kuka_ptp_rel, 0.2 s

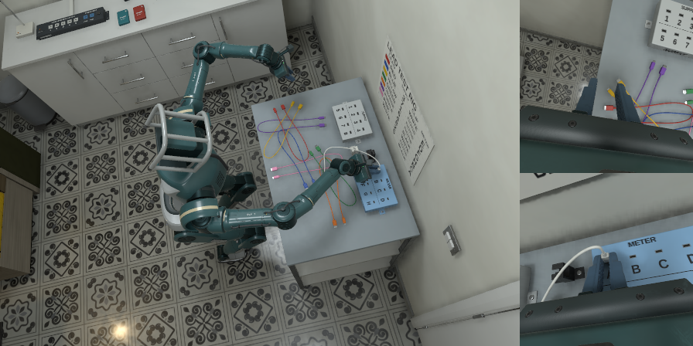R joints 92 15 -103 52 -119 44 55, 766 -136 58, 76 1 -65, 0 -100 -1, 11. L joints 117 66 -101 99 -91 80 34, 526 356 174, 44 -1 -90, 0 -100 1, 29. Torso joints 253. Base. Camera 401 -760 1699, -6 41 -91, 97 -20 -16

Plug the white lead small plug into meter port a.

R: PTP_REL {A1 -0.73, A2 -0.16, A3 -0.20, A4 -0.34, A5 -0.55, A6 -0.62, A7 0.45}
R: GRIP(0.3)
L: PTP_REL {A1 -0.06, A2 -0.13, A3 -0.03, A4 -0.15, A5 0.01, A6 -0.04, A7 -0.03}
